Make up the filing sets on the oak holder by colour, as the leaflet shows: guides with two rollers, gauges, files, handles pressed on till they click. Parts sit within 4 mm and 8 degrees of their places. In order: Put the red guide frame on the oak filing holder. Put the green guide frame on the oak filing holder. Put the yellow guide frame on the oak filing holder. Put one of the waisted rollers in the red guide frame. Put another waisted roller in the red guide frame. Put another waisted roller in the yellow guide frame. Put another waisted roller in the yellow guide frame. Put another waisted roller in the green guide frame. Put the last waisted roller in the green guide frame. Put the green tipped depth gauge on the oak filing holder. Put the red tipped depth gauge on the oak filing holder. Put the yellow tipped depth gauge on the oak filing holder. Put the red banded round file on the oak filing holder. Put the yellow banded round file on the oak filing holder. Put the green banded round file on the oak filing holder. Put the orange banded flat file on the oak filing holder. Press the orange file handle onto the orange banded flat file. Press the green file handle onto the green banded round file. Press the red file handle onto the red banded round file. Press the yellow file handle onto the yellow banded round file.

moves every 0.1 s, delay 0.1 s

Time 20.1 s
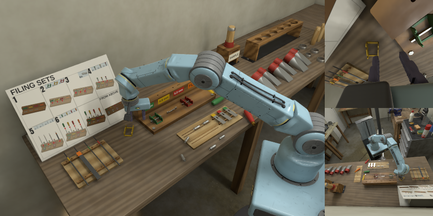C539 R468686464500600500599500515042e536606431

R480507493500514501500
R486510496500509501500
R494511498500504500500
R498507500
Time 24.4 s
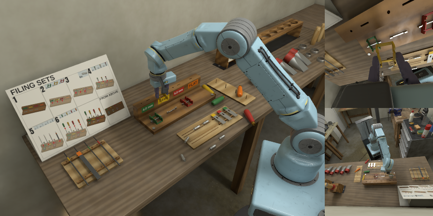C539 R499668482499600500585501553034e559581441

R519524510500491500500
R512528507500495499500
R505528503
R501524501501499500500
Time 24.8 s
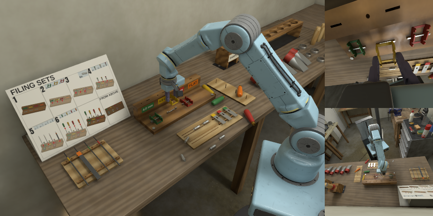C539 R508678487500600500576500565034e561582446

R501518500
R500511499
R500504500
hold
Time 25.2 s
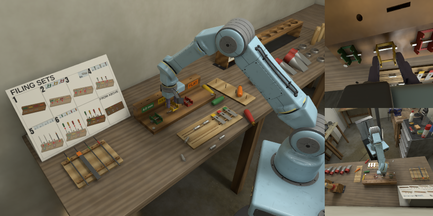C539 R508686487500600500576500565034e558585448

R500500500
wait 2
R500501500
R500503500
R500505500
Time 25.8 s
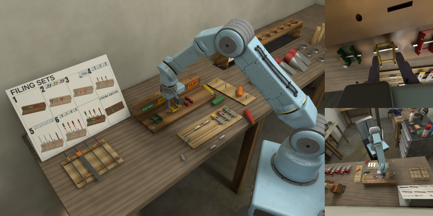C539 R508687487500600500576500565034e558585448

R500507500
R500509500
R500509500
R500506500
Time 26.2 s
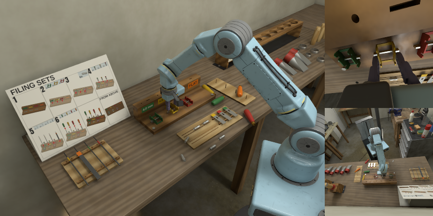C539 R508690487500600500576500565034e557587449

R500504500
hold
hold
R500500500500501500510
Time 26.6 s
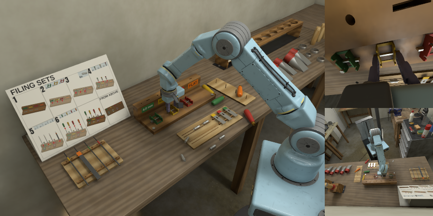C539 R508692487500600500576500565034e556588449

R500500500500500500505
hold
hold
hold
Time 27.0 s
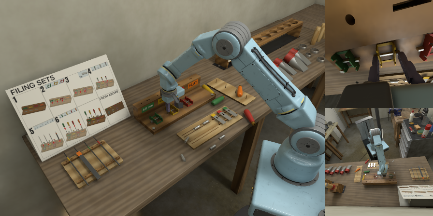C539 R508692487500600500576500565039e556588449

R499500500
R498500499
hold
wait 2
R500497500
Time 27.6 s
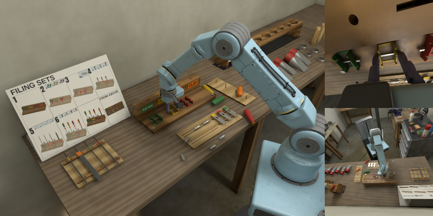C539 R508692487500600500576500565039e556588449

R500492499
R501485496500501500500
R502481490500502500480
R504485478500504500500
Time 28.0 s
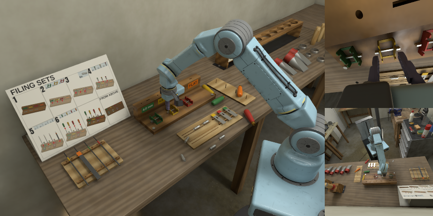C539 R508687486500600500576500564039e557586448

R506493466500505500500
R507500456500507500500
R508503452499508500500
R508505451499508500500
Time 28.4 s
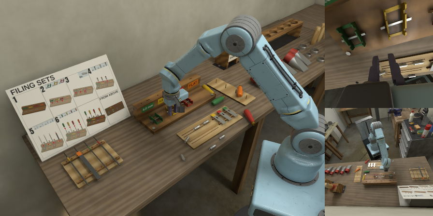C539 R511685470500600500582500557019e560579438

R508505451500508500500
R508505451500507500500
R509505450500507500500
R509505451500508500500
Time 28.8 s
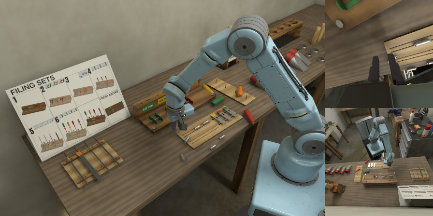C539 R515687448499600500588501548019e561574426

R508505451500508500500
R507506452500507500500
R507507458499507500500
R505510471499505500500
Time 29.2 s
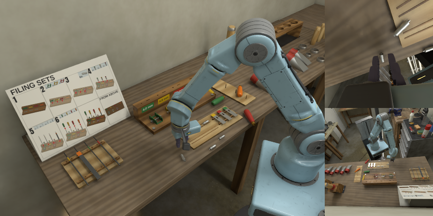C539 R518690428499600500593501537019e562572413

R502512486
R500509496
hold
hold
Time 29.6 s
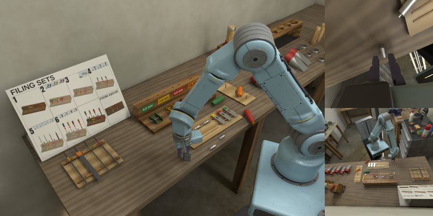C539 R519694422499600500594501534019e561573409

hold
R501503500
R501506500
R501511500500499499500
R501513501
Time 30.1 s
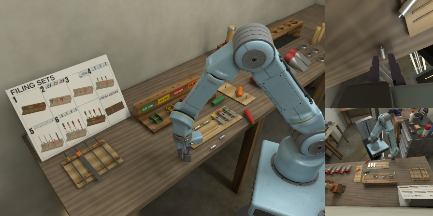C539 R520695422499600500594501534019e560574409

R502511501
R503507501
hold
hold
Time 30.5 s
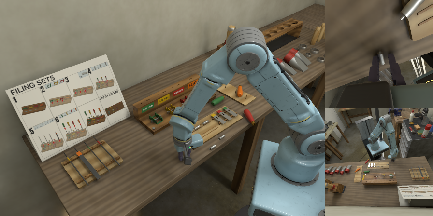C539 R521699422500600500594500535019e557577410

hold
R500500500500500500480
hold
hold
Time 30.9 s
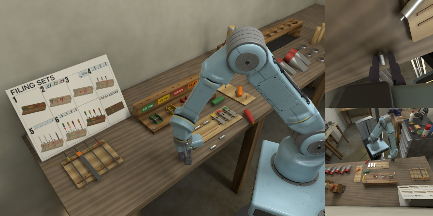C539 R521700422500600500594500535019e557577410

hold
hold
hold
hold
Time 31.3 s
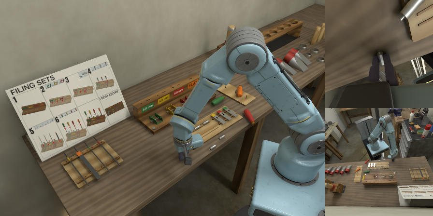C539 R521700422500600500594500535010e557577410

hold
R500490502500501500500
R500481507500502500500
R501481517500507500500
R502486528500512500500
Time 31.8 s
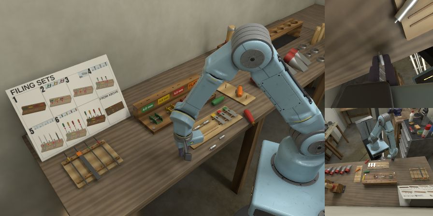C539 R521694425500600500595500533010e559574410

R503490538500515500500
R504494543500517500500
R503496545500518500500
R503496545500518500500
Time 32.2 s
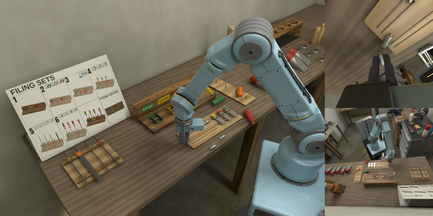C539 R522691441500600499600500510010e562573416

R504495545500518500500
R503495544501518500500
R503496544501518500500
R504496545500519500500
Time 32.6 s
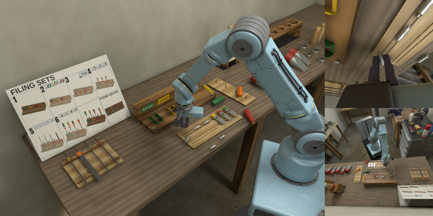C539 R523689460500600500598500482010e561574425

R504496545500518500500
R503495544500518501500
R503495544500518501500
R504495545500518500500
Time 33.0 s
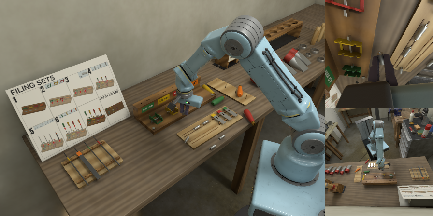C539 R524687480499600499590500456010e559578433

R503496544500518500500
R503496545500518500500
R504497543500517500500
R503499540501516500500
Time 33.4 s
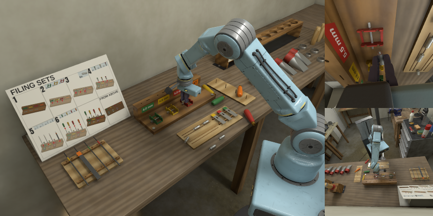C539 R525685500499600499574500433010e557583442

R502505527501511500500
R501510513500505500500
R500508504
hold
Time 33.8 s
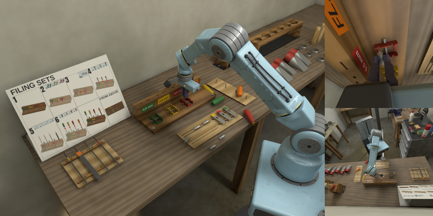C539 R526687509500600499565500424010e555589449

hold
R500503499498500502500
R500506499497500504500
R500506500497500504500
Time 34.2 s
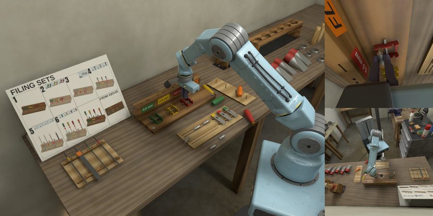C539 R526688509498600498565500424010e555590450

R499504500498500503500
R500503501
R501502501500500500500
R501502500502500497500
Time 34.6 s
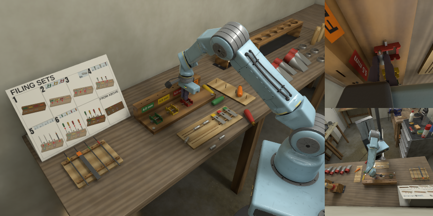C539 R526690510494600496565500424010e556590453

R500502500504500494500
R499502499504500496500
R500501500
hold
